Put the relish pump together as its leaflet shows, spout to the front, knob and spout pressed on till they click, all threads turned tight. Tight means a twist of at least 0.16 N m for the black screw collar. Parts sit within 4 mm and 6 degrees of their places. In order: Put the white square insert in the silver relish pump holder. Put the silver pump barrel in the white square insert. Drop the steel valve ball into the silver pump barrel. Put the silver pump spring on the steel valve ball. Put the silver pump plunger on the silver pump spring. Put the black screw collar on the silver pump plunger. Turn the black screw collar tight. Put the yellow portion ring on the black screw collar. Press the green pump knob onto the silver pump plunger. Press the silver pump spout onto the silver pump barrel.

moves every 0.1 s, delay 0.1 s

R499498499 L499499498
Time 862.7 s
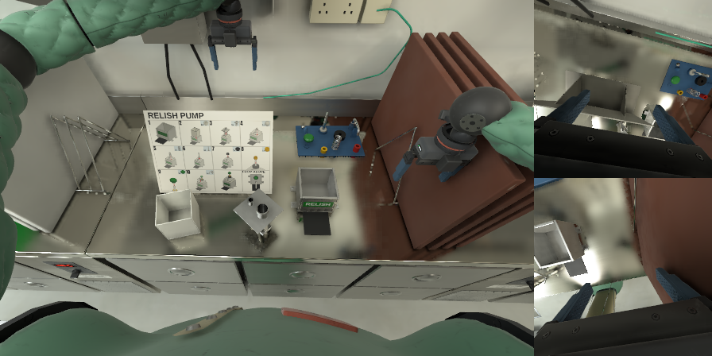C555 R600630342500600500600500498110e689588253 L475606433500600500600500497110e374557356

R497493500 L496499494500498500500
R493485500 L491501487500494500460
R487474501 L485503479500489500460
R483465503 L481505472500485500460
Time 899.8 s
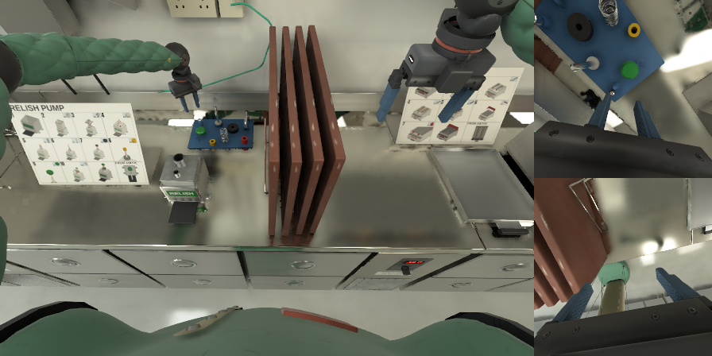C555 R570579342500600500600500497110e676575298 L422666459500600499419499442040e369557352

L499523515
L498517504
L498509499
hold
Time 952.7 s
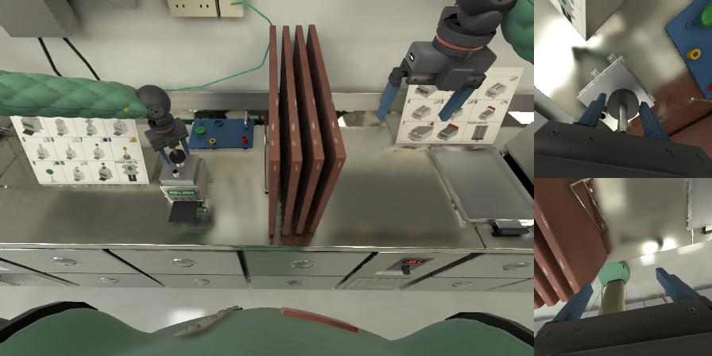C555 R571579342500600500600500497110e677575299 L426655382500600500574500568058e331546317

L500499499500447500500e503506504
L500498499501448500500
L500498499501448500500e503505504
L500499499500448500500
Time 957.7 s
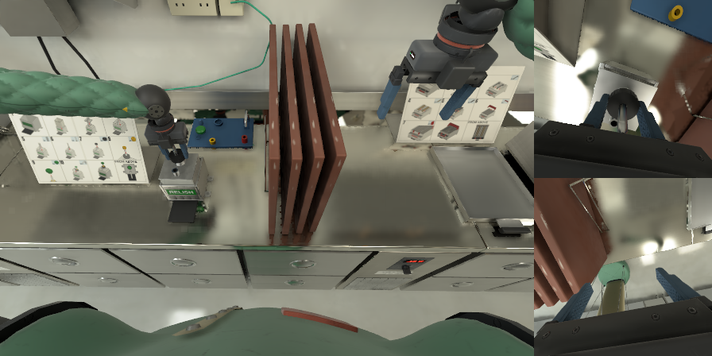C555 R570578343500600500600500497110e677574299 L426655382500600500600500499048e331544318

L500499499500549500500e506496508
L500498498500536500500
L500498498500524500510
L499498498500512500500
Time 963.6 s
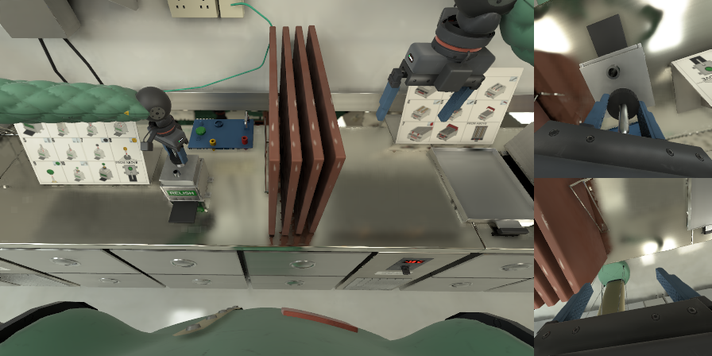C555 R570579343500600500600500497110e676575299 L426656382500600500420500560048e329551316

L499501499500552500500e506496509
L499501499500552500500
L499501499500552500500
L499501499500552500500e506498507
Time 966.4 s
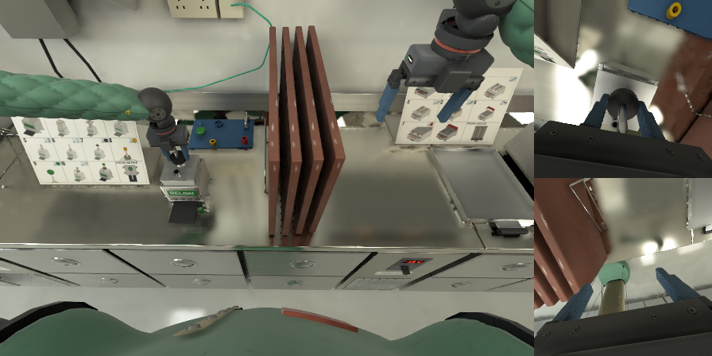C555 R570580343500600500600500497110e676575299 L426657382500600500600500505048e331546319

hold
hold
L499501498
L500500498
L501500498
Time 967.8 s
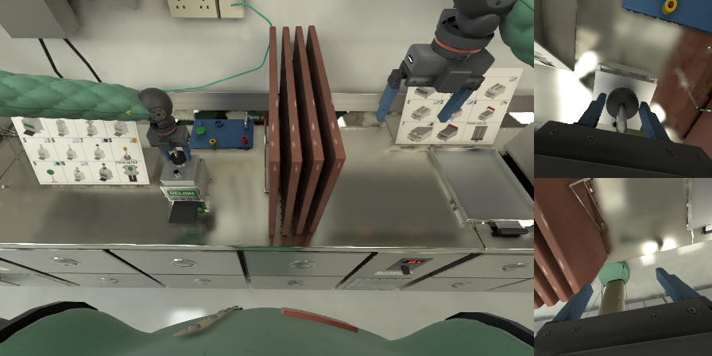C555 R570580342500600500600500497110e677575299 L427656382500600500600500500058e332546318

L500464499e498485497
L501457499e498485496
L502458503e500486499
L503466509500500500488e506488506
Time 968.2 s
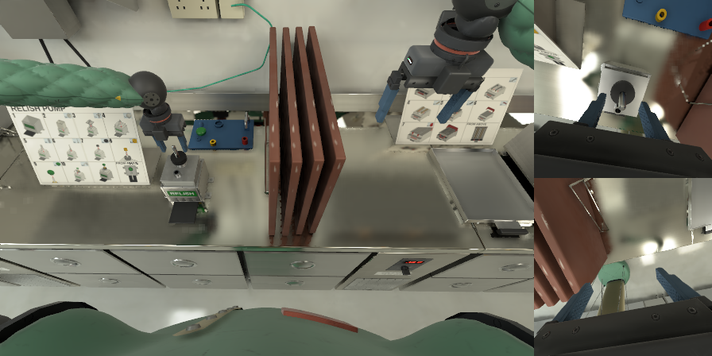C555 R570580342500600500600500497110e677575299 L427642382500600500600500500058e330540315

L507482522
L510498532
L513510541
L513520542e532507538
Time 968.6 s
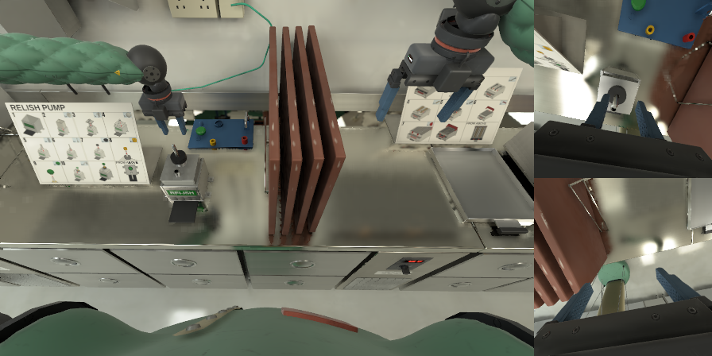C555 R570579343500600500600500497110e677575300 L430634392500600500600500500046e334536320

L513527540
L512530537
L511532536
L511533536
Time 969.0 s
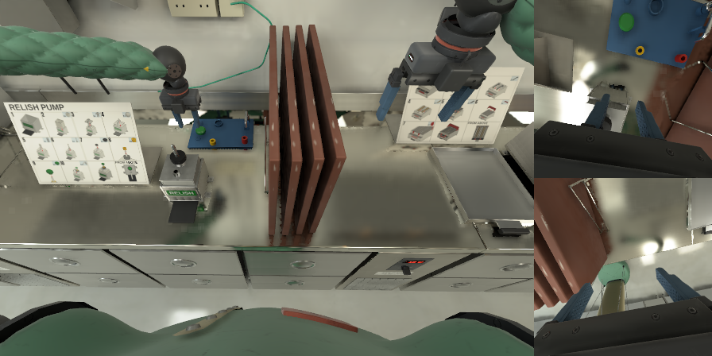C555 R570579342500600500600500497110e676575299 L435645409500600499600500500046e345540333

L511533536e536522531
L510533535
L508534528
L505535519
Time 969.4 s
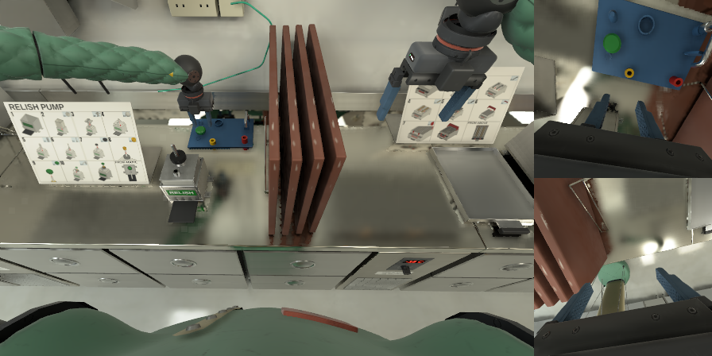C555 R570579342500600500600500497110e676575299 L440659426500600499600500500046e359548345

L502529509
L499519501
L498509499
hold
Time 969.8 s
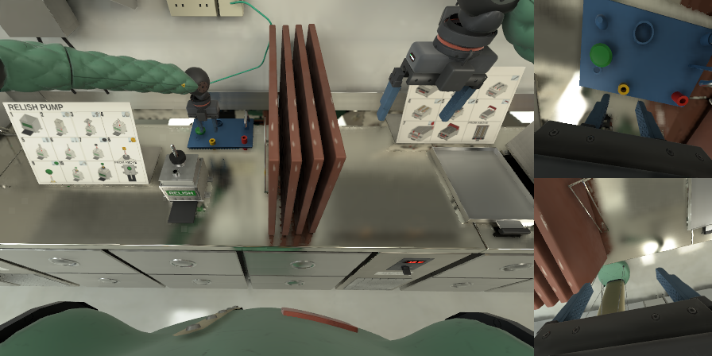C555 R570579342500600500600500497110e676575298 L442672431500600500600500500046e364556349

L499500499
hold
hold
hold
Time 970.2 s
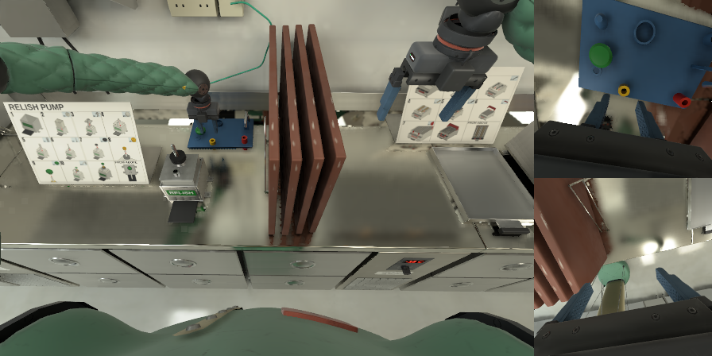C555 R570579342500600500600500497110e676575299 L442673431500600500600500500046e365557349

hold
L499498498
hold
hold
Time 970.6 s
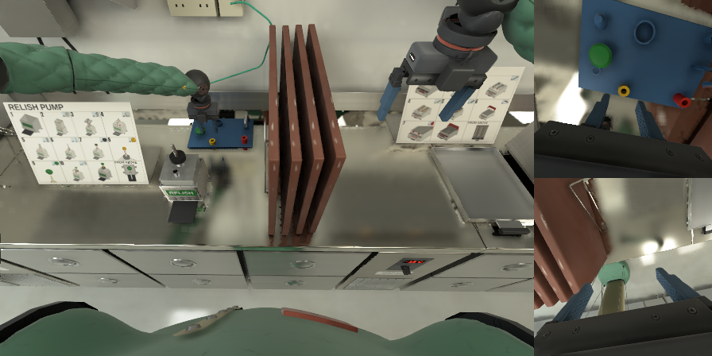C555 R570579342500600500600500497110e676575299 L442673431500600500600500500046e365557349

hold
hold
L499499499
L498499499
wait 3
L499508498
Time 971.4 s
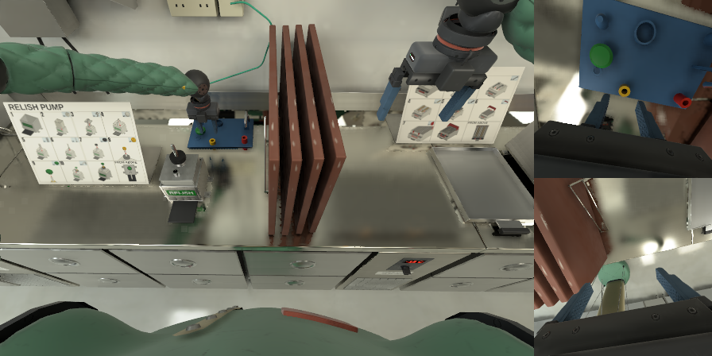C555 R570579342500600500600500497110e676575299 L441673431500600500600500500046e365557349

L499518499e513514507
L500527499e516518508
L500528500
L499526498
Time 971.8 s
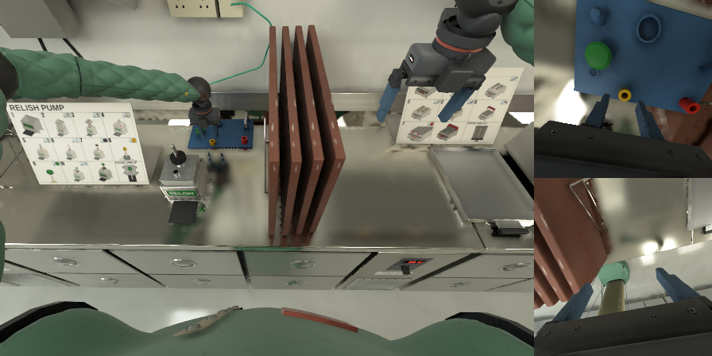C555 R570579342500600500600500497110e676575299 L442682431500600500600500500046e367561350

L499517499
L499508498
hold
hold
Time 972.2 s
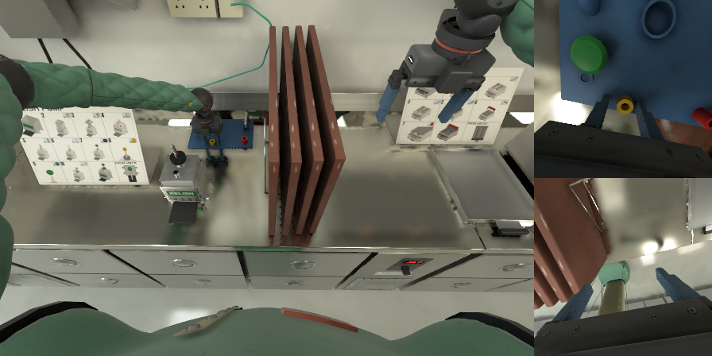C555 R570580342500600500600500497110e676575298 L441690431500600500600500500046e369566351

L500498499500500500460
L500498500500500500460
L499499500500500500460
L499499499500500500469
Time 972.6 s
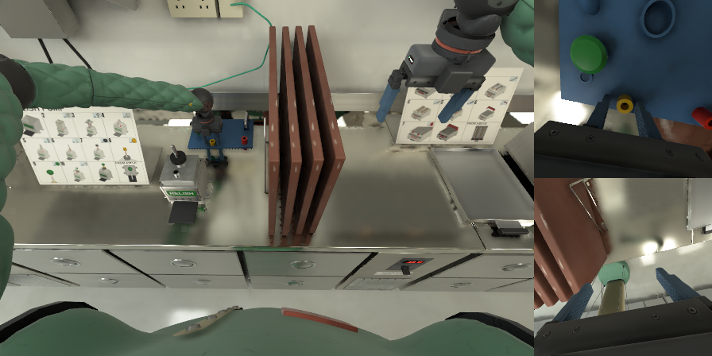C555 R570580342500600500600500497110e676575298 L442690431500600500600500500032e369566351

hold
hold
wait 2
L499488498
L498477497
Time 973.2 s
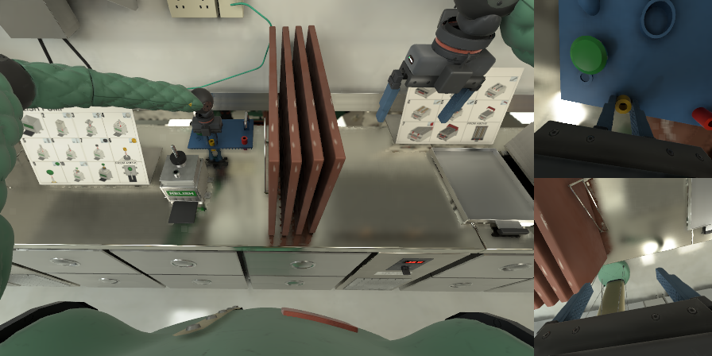C555 R570580342500600500600500497110e676575298 L441690431500600500600500500025e369566351

L497466493
L495460486e487480493
L492458478e483478490
L490459470e479479486
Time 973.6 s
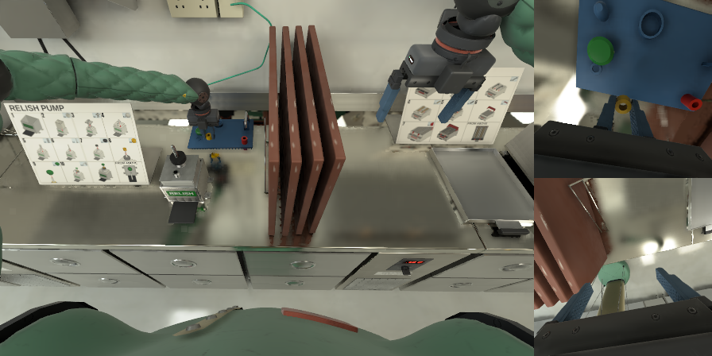C555 R570580342500600500600500497110e676575298 L440675427500600501600500500025e360555346

L490460467e478481484
L489461466e478483482
L489462467e478484481
L489462467e480483481
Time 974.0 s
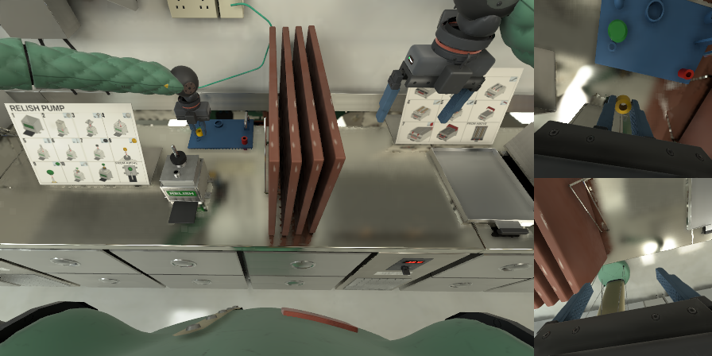C555 R570580342500600500600500497110e677575298 L437660415500600501600500500025e351548339

L490462467e482483481
L490463466e481486479
L489462465e480487477
L489464463e479489475
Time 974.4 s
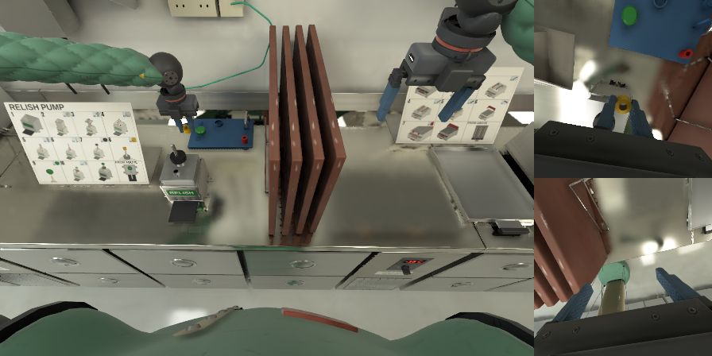C555 R570579342500600500600500497110e676575299 L432642401500600501600500500025e340539328

L489472465e483493478
L490479468e486496481
L492493475e491501488
L494505482e496504495
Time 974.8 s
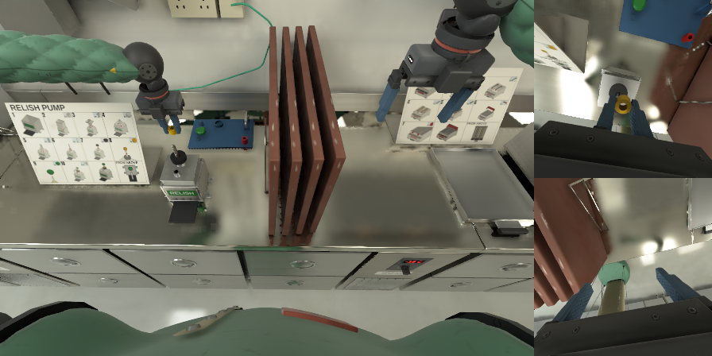C555 R570579342500600500600500497110e677575299 L428630387500600501600500500025e330535316

L497513490e500506502
L500514496e504506507
L501509499
L500502499
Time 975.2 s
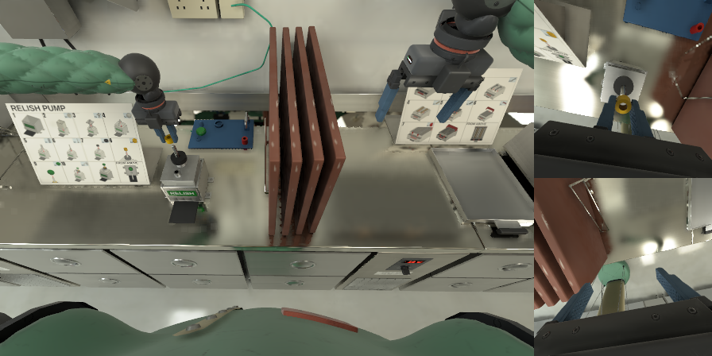C555 R570580343500600500600500497110e677575299 L426635382500600500600500500025e329537313

hold
hold
hold
hold
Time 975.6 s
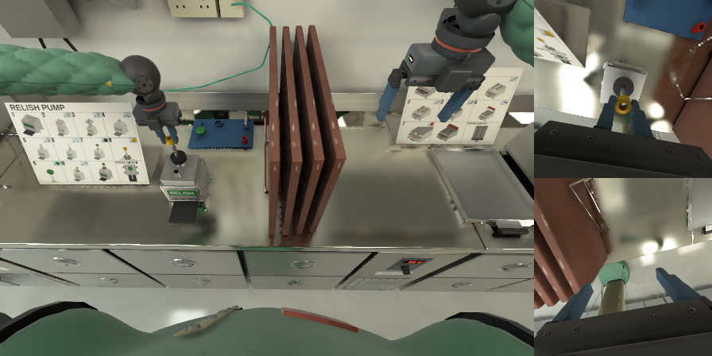C555 R570579342500600500600500497110e677575299 L426636382500600500600500500025e328537313

L501499499
hold
hold
hold
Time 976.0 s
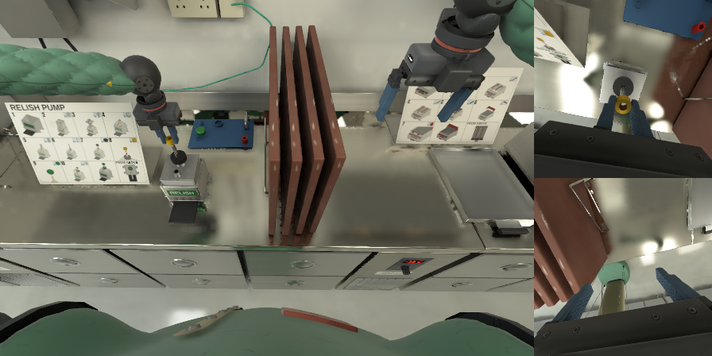C555 R570579343500600500600500497110e677575299 L426636382500600500600500500025e329537313

hold
hold
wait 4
L500504499
L499509499
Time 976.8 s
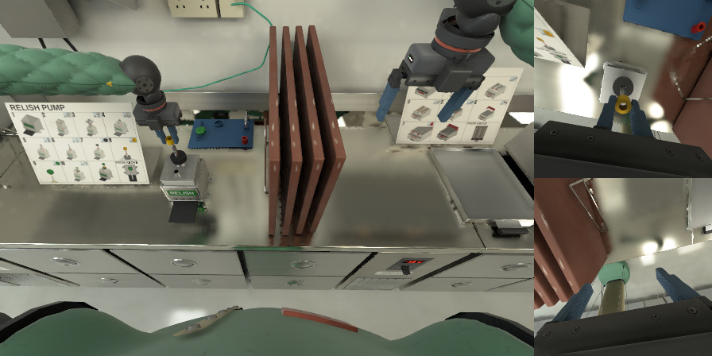C555 R570579343500600500600500497110e677575299 L426636382500600500600500500025e329537313

L499511499
L500509499
L501505499
hold
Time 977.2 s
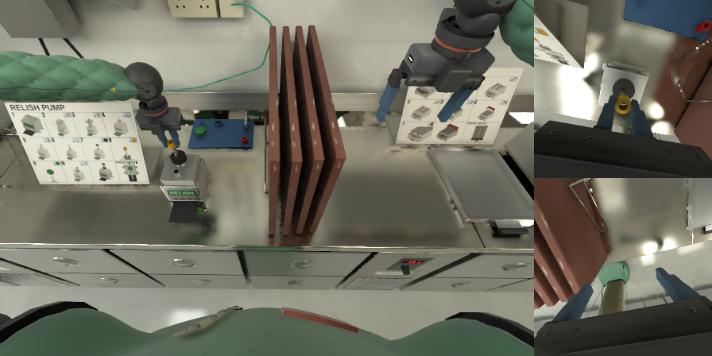C555 R570579343500600500600500497110e677575299 L426640382500600500600500500025e329539314

hold
L500498498
hold
hold
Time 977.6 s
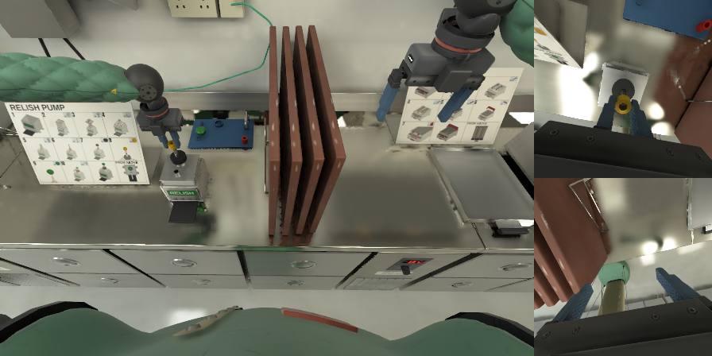C555 R570579342500600500600500497110e677575299 L426641382500600500600500500025e329539314

L500509499
L500518499
L500521499
L500518499e505506509
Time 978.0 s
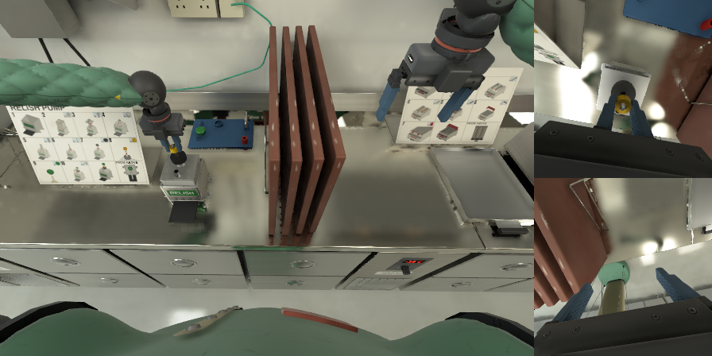C555 R570579343500600500600500497110e677575299 L426646382500600500600500500025e330541316

L500513498e505504508
L500508499e504503507
L500504499e505503507
hold
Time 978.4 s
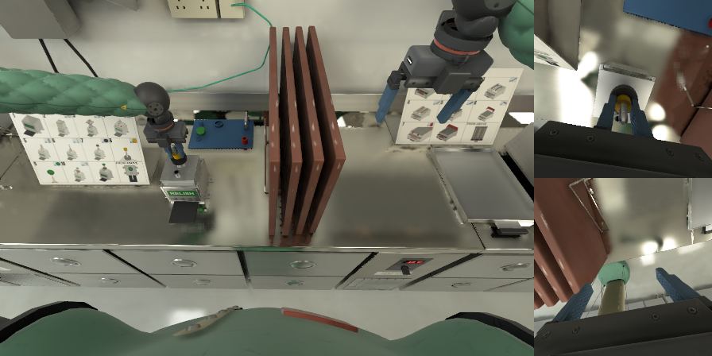C555 R570580342500600500600500497110e677576299 L426653382500600500600500500025e331544317

hold
hold
L500499499500500499513
hold
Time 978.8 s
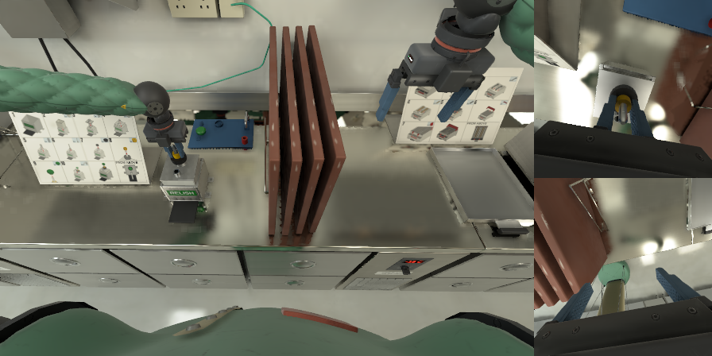C555 R570579343500600500600500497110e677575299 L426652382500600500600500500025e331543318

hold
hold
L500497498
L500487498
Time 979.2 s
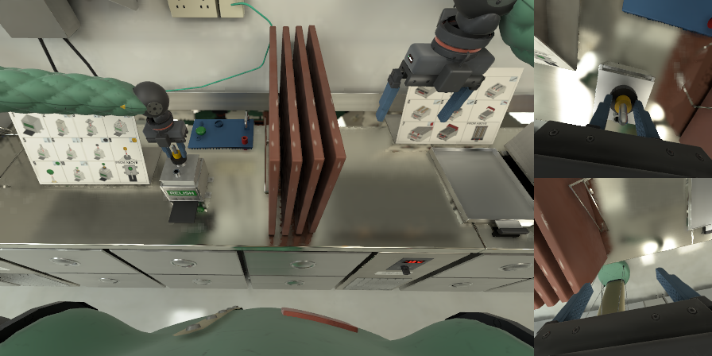C555 R570579343500600500600500497110e677575299 L426652382501600500600499500038e331543317

L500475499
L500464500
L500458502500500501526e500484499
L500467512e506486507
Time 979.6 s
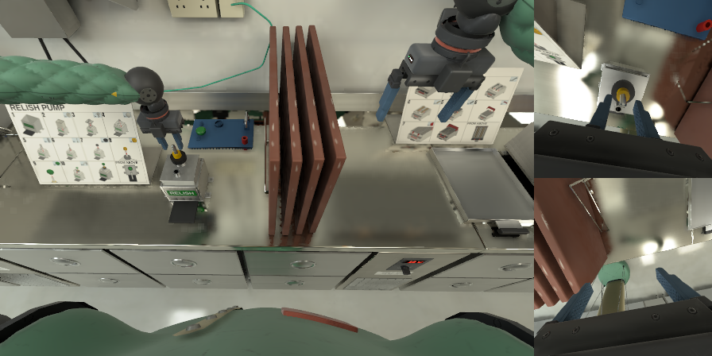C555 R570579342500600500600500497110e677575299 L426640382501600500600499500038e329541314

L501479524e511492515
L501497536e519498525
L501510545
L501519547
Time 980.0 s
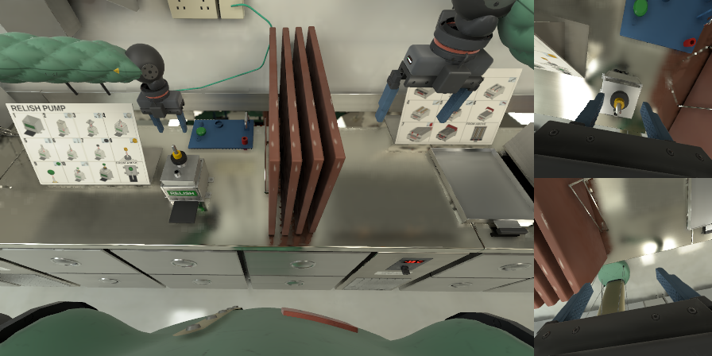C555 R570580343500600500600500497110e677575300 L426635395500600500600500500064e332536319

L501523548
L501526546e530514534
L500527544e531516533
L500527545501501500500e533518532
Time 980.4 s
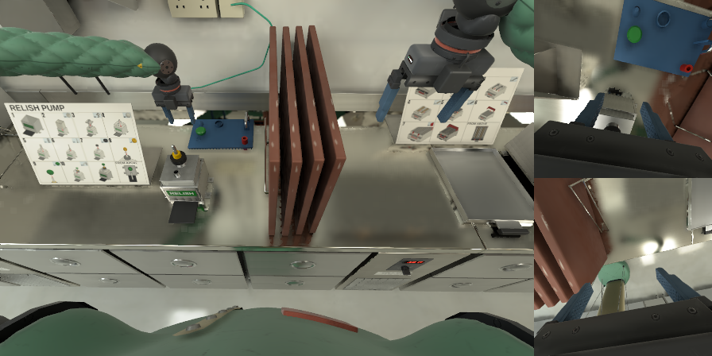C555 R570580342500600500600500497110e677575298 L427646416500600499600500500064e343541330

Re497505504 L501528544
L501528546
L500528544
L499534535
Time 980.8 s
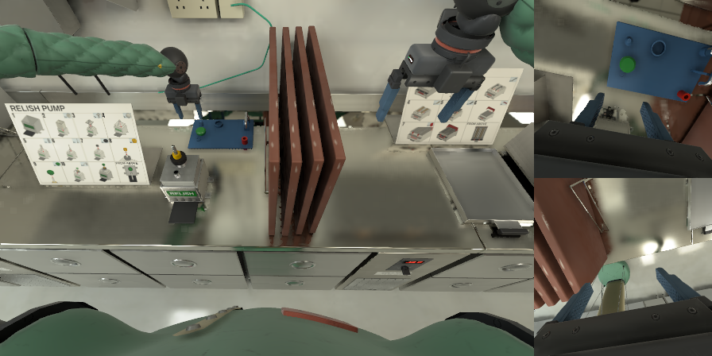C555 R570580342500600500600500497110e676575299 L427659436500600499600500499064e356547343

L500533526
L499529514
L499520503
L499510498
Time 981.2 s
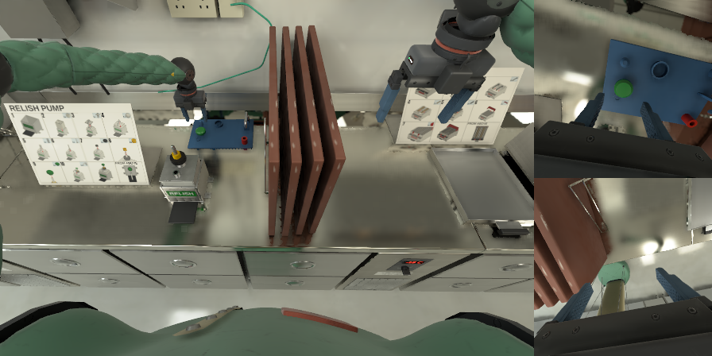C555 R570580342500600500600500497110e676575298 L427673446500600499600500499064e366558349

hold
hold
hold
hold
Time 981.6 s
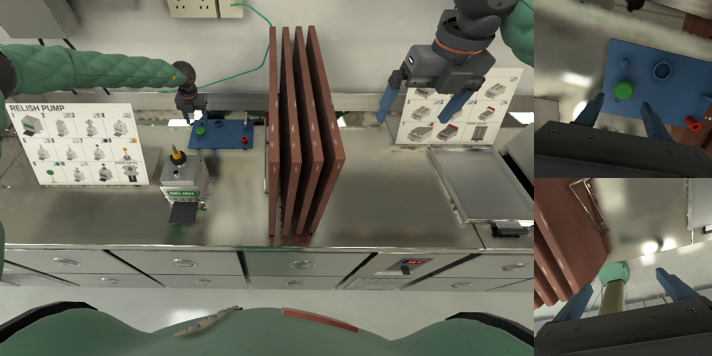C555 R570580342500600500600500497110e676575298 L427674446500600500600500499064e366560350

hold
hold
hold
hold
hold
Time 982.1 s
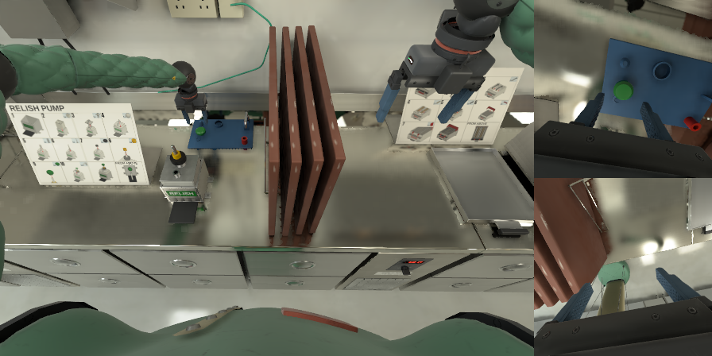C555 R570580342500600500600500497110e676575298 L427674446500600500600500499064e366560350

L499498499
L498498499
hold
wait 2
L500508499
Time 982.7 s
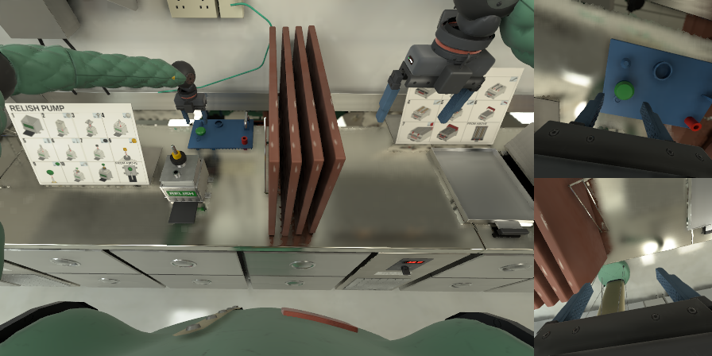C555 R570580342500600500600500497110e676575298 L427674446500600500600500499064e366560350

L499518499
L499525499
L499527501
L499524500
